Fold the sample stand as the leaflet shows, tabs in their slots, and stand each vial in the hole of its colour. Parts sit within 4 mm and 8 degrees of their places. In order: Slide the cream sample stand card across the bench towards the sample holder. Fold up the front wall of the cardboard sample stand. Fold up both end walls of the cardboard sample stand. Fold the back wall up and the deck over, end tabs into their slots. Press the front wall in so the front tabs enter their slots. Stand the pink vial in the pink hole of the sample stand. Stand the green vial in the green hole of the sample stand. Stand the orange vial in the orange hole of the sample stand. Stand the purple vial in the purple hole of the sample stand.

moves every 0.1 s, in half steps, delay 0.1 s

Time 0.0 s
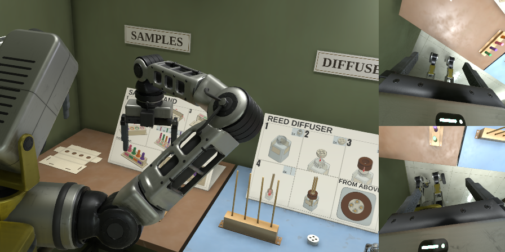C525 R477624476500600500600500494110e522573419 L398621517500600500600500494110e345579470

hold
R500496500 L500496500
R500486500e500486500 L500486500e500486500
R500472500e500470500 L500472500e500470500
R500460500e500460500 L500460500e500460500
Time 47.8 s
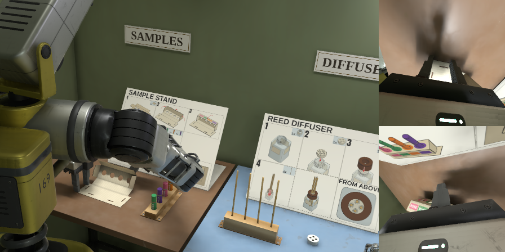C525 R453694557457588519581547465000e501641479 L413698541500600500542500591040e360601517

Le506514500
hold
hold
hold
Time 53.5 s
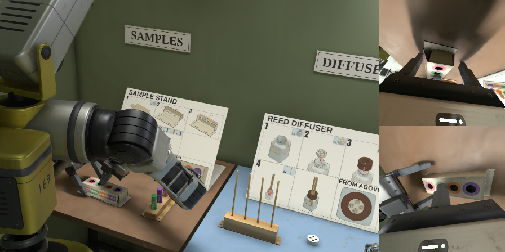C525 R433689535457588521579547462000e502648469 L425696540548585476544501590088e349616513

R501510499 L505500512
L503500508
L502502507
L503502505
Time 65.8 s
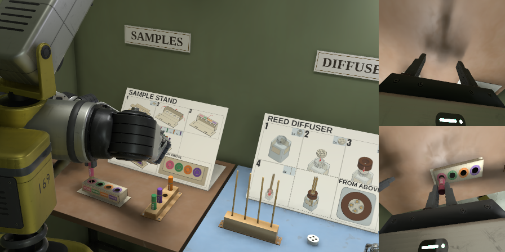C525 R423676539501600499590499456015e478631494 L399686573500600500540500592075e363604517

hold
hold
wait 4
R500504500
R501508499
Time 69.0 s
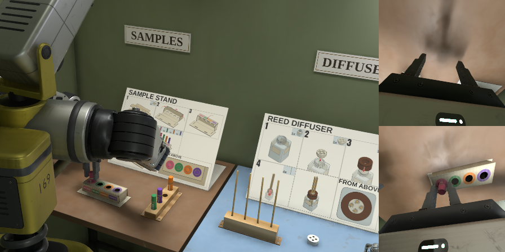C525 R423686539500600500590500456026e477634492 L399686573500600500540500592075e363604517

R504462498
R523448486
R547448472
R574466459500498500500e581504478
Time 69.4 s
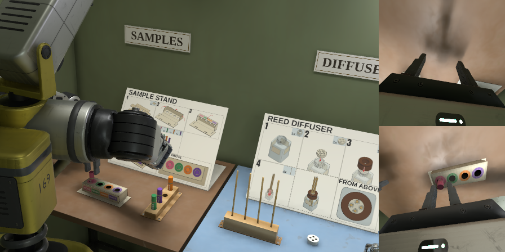C525 R427678537500600500590500456026e484633492 L399686573500600500540500592075e363604517

R593490447e604500467
R601500440499496499500e612492458
R601502440e606492447
R601502440497498500500
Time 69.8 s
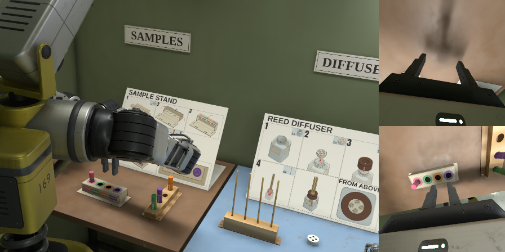C525 R447674526500600501591500458026e507633483 L399686573500600500540500592075e363604517

R601502440497498500500
R601502440499496499500
R597504442
R577524453500498500500
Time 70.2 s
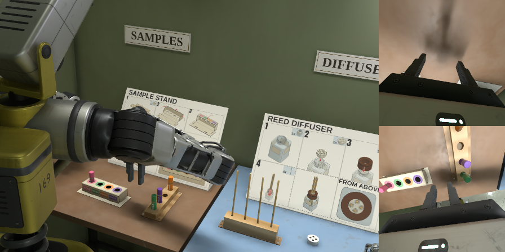C525 R469675513500600500592500460026e526629466 L399686573500600500540500592075e363604517

R552544469
R526546486
R508536497
R500524500
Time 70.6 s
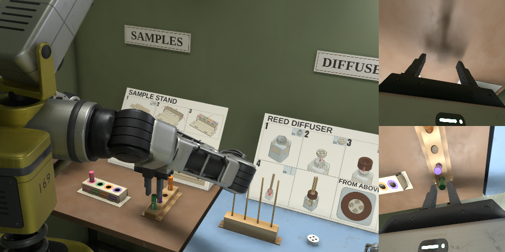C525 R478683508500600500592500460026e531629458 L399686573500600500540500592075e363604517

R500516500
hold
hold
hold
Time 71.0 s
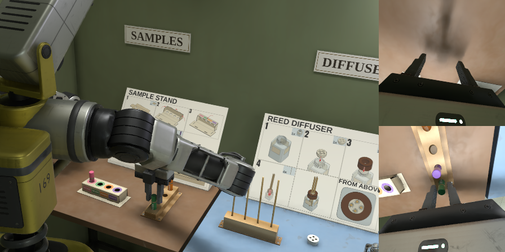C525 R479686508500600500592500460026e531630458 L399686573500600500540500592075e363604517

hold
R500500500500500500483
hold
hold
hold
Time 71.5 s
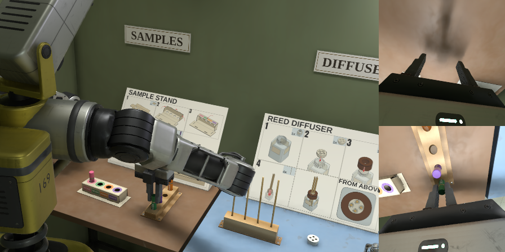C525 R479686508500600500592500460015e531630458 L399686573500600500540500592075e363604517

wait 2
R500480500
R500458500
R496428502
R486410506
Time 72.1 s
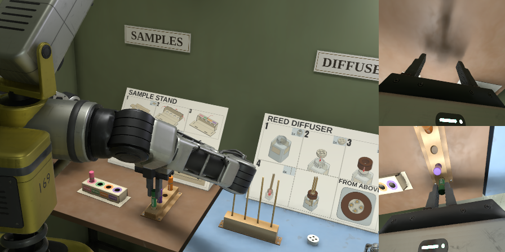C525 R478677508500600501592500460015e532627459 L399686573500600500540500592075e363604517

R458430526e474492560
R426466544497502500500e449498584
R410488553e436494590
R406496558500504500500e431484586
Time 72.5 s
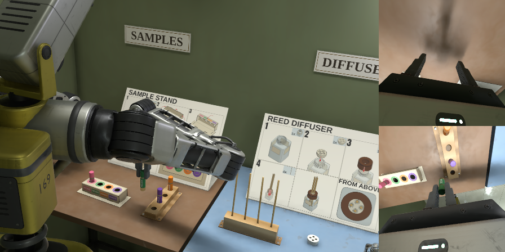C525 R464667516500600499591499459015e522626475 L399686573500600500540500592075e363604517

R405500555e426488576
R405500555501502501500e417496566
R407500556501504501500
R408504555
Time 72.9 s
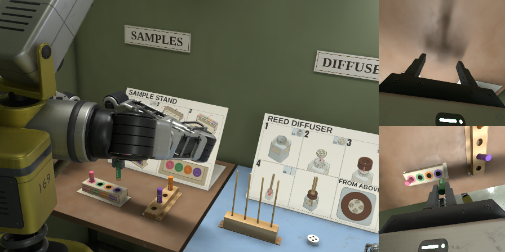C525 R443667528500600499590499457015e503624491 L399686573500600500540500592075e363604517

R425524545501502501500
R447542533
R471548517
R492542506
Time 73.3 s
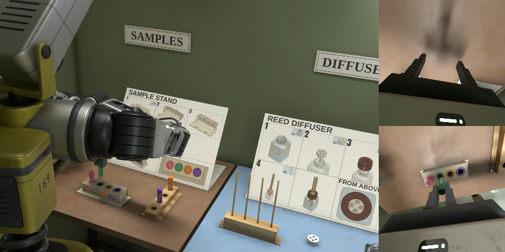C525 R431674535500600499590500456015e490626495 L399686573500600500540500592075e363604517

R500524500
hold
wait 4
R501502501
R503504500
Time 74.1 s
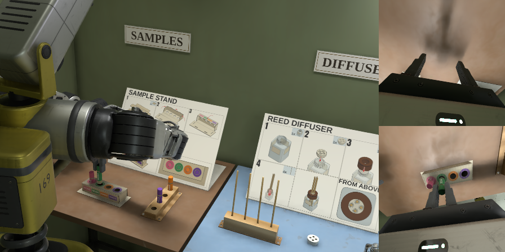C525 R431677535500600500590500456015e490627494 L399686573500600500540500592075e363604517

R503508500
R501510501
R500510500
R499512499
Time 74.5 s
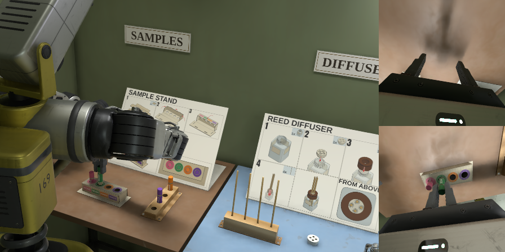C525 R431679536500600500590500456015e490628494 L399686573500600500540500592075e363604517

R500512500
R500512500
R500510500
R500510500
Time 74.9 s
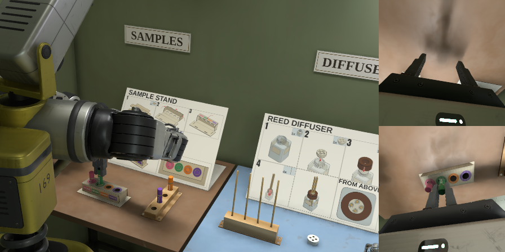C525 R431681535500600500590500456015e490629493 L399686573500600500540500592075e363604517

R500510500
R500512500
R500512500
R500512500
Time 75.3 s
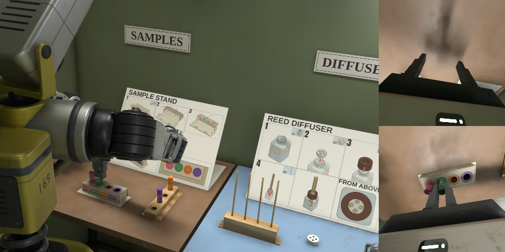C525 R431684535500600500590500456015e489630493 L399686573500600500540500592075e363604517

R500510500
R500510500
R500510500
hold
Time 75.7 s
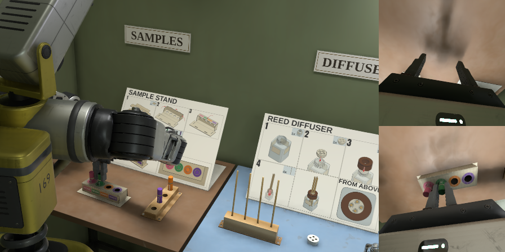C525 R431686535500600500590500456015e489631492 L399686573500600500540500592075e363604517

hold
R500500500500502500511
hold
hold
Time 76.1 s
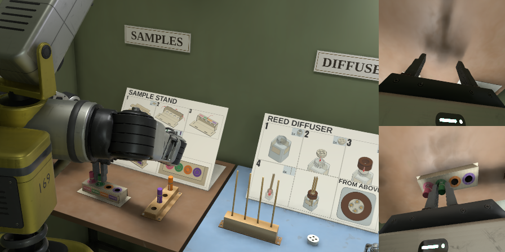C525 R431686535500600500589500455026e489631492 L399686573500600500540500592075e363604517

hold
R500482500
R503460500e510480509
R524446500500498500500
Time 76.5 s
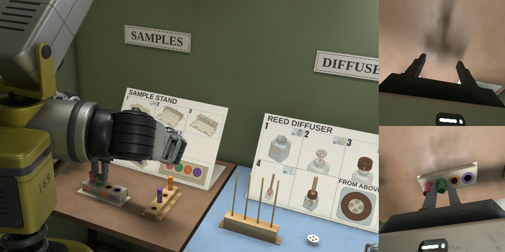C525 R431682535500600500589500455026e490629493 L399686573500600500540500592075e363604517

R551448500
R578468500500498500500
R599488500
R609500498500498500500
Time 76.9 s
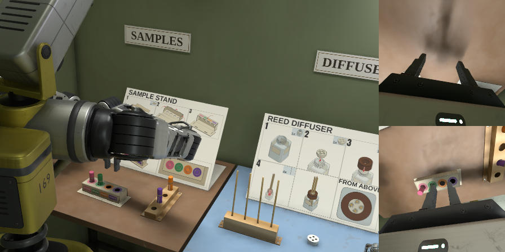C525 R447675536500600500590500457026e503625490 L399686573500600500540500592075e363604517

R609502498500496500500
R609500498499496499500
R609500498499498499500e563480460
R608500500500498500500e559478458
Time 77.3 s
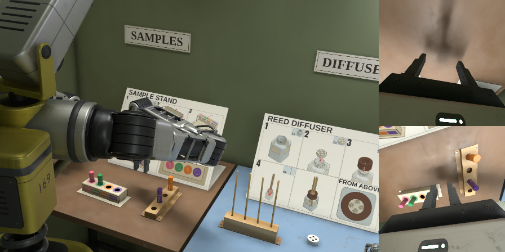C525 R472675535500600500591500459026e519623481 L399686573500600500540500592075e363604517

R603504498500496500500e550480459
R582524498
R554542500
R526546501
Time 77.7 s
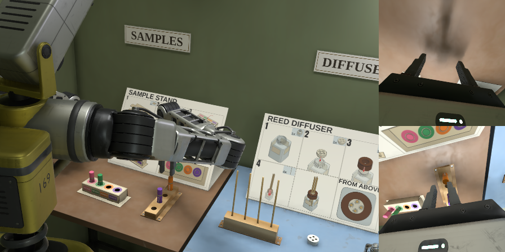C525 R489680535500600500592500460026e526621473 L399686573500600500540500592075e363604517

R507536501
R499524499
R499516499
hold
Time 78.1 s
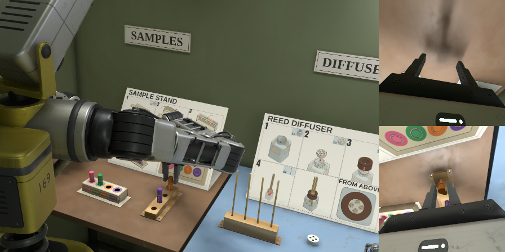C525 R490686535500600500592500460026e526623473 L399686573500600500540500592075e363604517

hold
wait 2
R500500500500500500483
hold
hold
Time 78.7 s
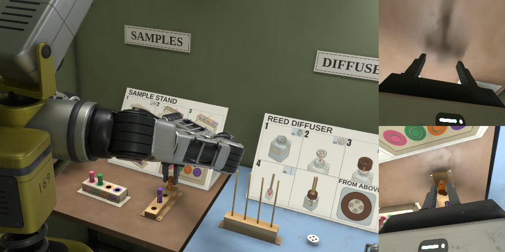C525 R490686535500600500592500460015e526623473 L399686573500600500540500592075e363604517

hold
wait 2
R500480500
R500456500
R493422502
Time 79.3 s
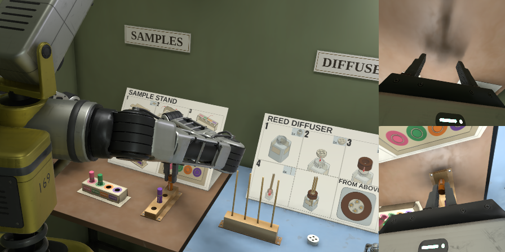C525 R490681535500600500592500460015e526622473 L399686573500600500540500592075e363604517

R477404498
R437430495500502500500
R398472492e461502543
R379494494499504499500e446510551
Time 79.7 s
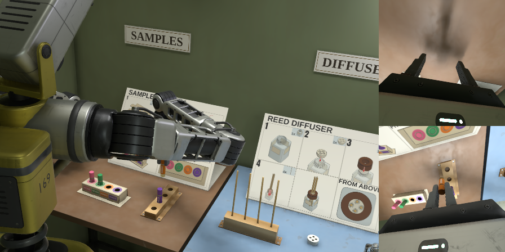C525 R477667534500600500591500460015e523619479 L399686573500600500540500592075e363604517

R376498494
R376500491500504500500
R380504490501504501500
R393520493
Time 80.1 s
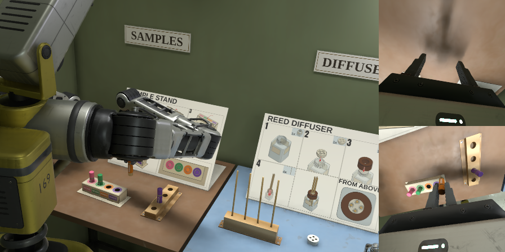C525 R454667533501600500590499457015e511621487 L399686573500600500540500592075e363604517

R415538493499502501500
R452546497
R484544499
R500526500501500501500
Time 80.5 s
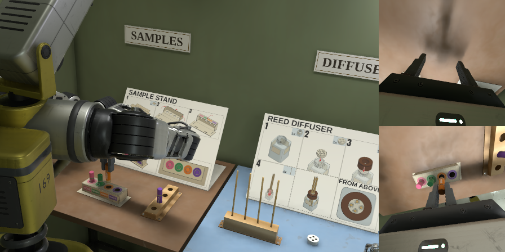C525 R439676531500600499590500456015e498627491 L399686573500600500540500592075e363604517

hold
hold
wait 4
R500502500
R501504501
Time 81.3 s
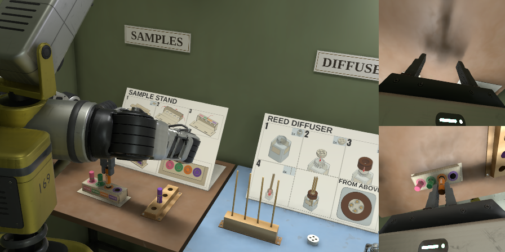C525 R439677531500600500590500456015e498628491 L399686573500600500540500592075e363604517

R503506500
R501510499
R500512500
R499512501
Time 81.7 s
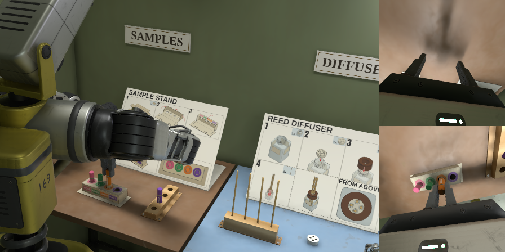C525 R439679531500600500590500456015e498628490 L399686573500600500540500592075e363604517

R500510500
R500510500
R500512500
R499512499
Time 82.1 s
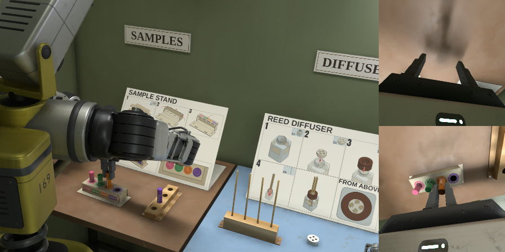C525 R439681531500600500590500456015e498629490 L399686573500600500540500592075e363604517

R500510500
R500510500
R500512500
R500512500
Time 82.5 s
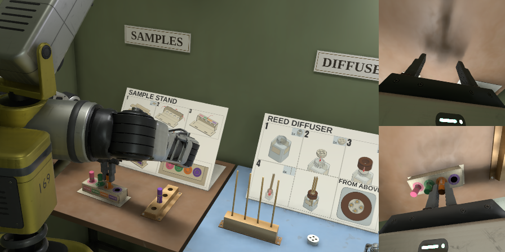C525 R439684531500600500590500456015e498630489 L399686573500600500540500592075e363604517

R500510500e501498501
R500510500
R501508501
hold
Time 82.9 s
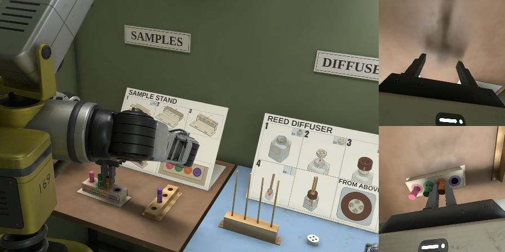C525 R439686531500600500590500456015e498630489 L399686573500600500540500592075e363604517

R500502500
hold
hold
R500500500500500500511
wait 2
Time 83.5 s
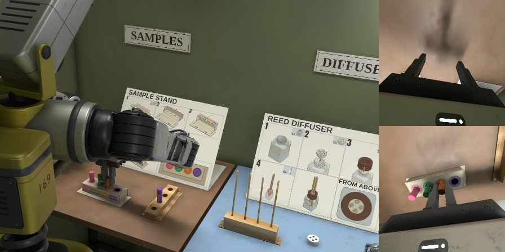C525 R439686531500600500590500456026e498630489 L399686573500600500540500592075e363604517

hold
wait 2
R500480500
R504460498
R522448493
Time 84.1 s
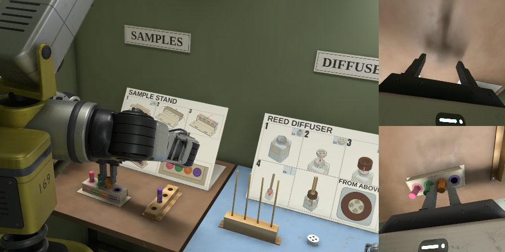C525 R439682531500600500590500456026e499629490 L399686573500600500540500592075e363604517

R544450483500498500500
R572466476
R592488469499496499500
R600500466499496499500e583484446
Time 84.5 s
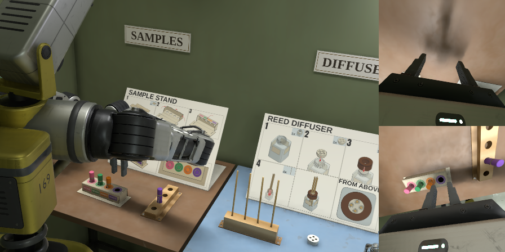C525 R454675527500600500590500457026e512626484 L399686573500600500540500592075e363604517

R601502465500496500500
R601502465500496500500
R594504466
R574522475499498499500
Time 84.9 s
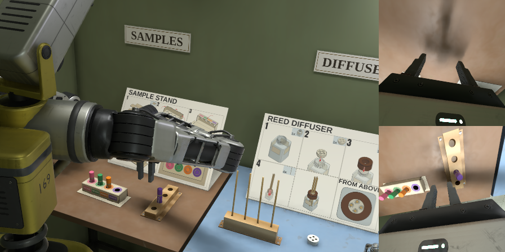C525 R476675519500600501592500460026e529622470 L399686573500600500540500592075e363604517

R549542485499498499500
R524546492
R507538498
R500524500
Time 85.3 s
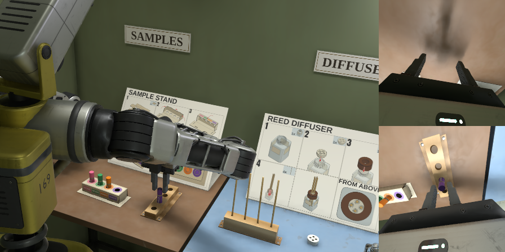C525 R482684517500600500592500461026e532623465 L399686573500600500540500592075e363604517

R500514500
R500508500
hold
hold
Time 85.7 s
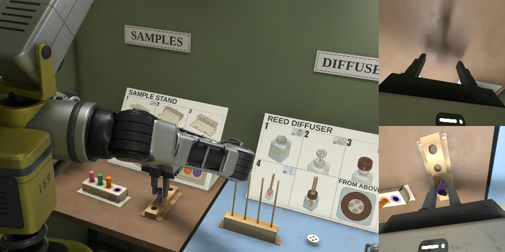C525 R483686517500600500592500460026e531624464 L399686573500600500540500592075e363604517

hold
R499498501500500500483
hold
R500500500
hold
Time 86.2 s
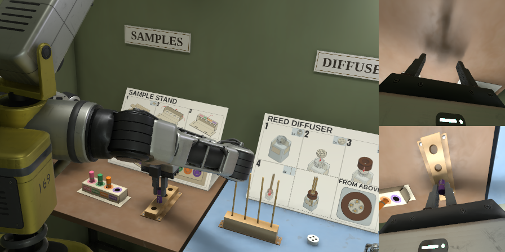C525 R482686517500600500592500460015e531624465 L399686573500600500540500592075e363604517

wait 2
R500480500
R500456500
R493424502
R479406505e500466527
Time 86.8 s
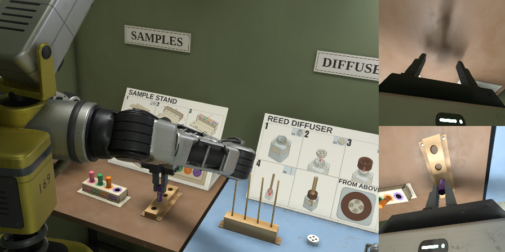C525 R482679517500600500592500460015e532621465 L399686573500600500540500592075e363604517

R443430519500502500500
R404470529499504501500
R386494535499506501500
R386502535500506500500
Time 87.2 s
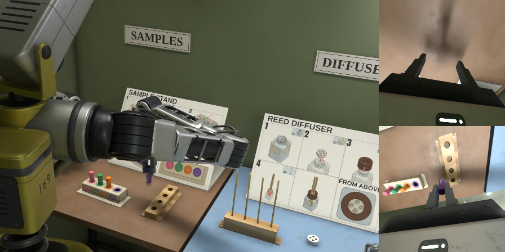C525 R467667521500600500591500459015e521621479 L399686573500600500540500592075e363604517

R398520530
R419536524503502500500
R455546514
R488544505
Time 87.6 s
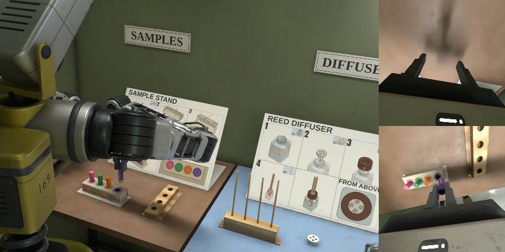C525 R447672527500600500590500456015e506626488 L399686573500600500540500592075e363604517

R500528500
hold
L500500500
hold
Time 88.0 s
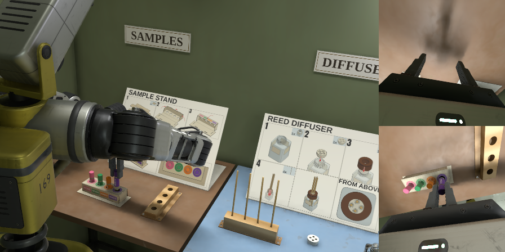C525 R446677527500600501590500456015e506627487 L399686573500600500540500592075e363604517

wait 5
R503504500
R503508500
R500510500
R500510500
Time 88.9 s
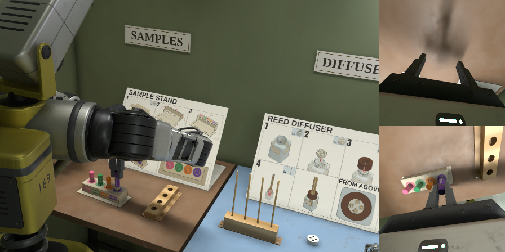C525 R447678527500600501590500456015e506628487 L399686573500600500540500592075e363604517

R500512500
R500512500
R500510500
R500510500
